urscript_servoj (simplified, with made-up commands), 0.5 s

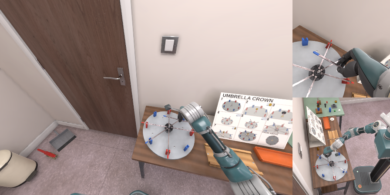R joints 41 25 -46 111 20 -95 50, 551 -48 119, 0 0 -100, 100 -1 0, 0, tips 15 39 124, 23 53 126, 6 55 125, -10 42 56, -22 41 51. Torso joints 660. Base. Camera 132 26 638, 70 26 -67, 34 -94 0
servoj([0.7109, 0.4422, -0.7945, 1.9295, 0.3481, -1.6497, 0.8674])
rq_move(255)
set_thumb([0.015, 0.039, 0.124])
set_index([0.023, 0.053, 0.126])
set_middle([0.006, 0.055, 0.125])
set_ring([-0.010, 0.042, 0.056])
set_little([-0.022, 0.041, 0.051])
set_torso([0.660])
set_base([0.000, 0.000, 0.0000])

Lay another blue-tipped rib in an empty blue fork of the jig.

servoj([0.8117, -0.0200, -0.9273, 1.4968, -0.0335, -1.9516, 1.3862])
set_thumb([0.017, 0.055, 0.117])
set_index([0.021, 0.044, 0.122])
set_middle([0.005, 0.047, 0.121])
set_little([-0.021, 0.040, 0.052])
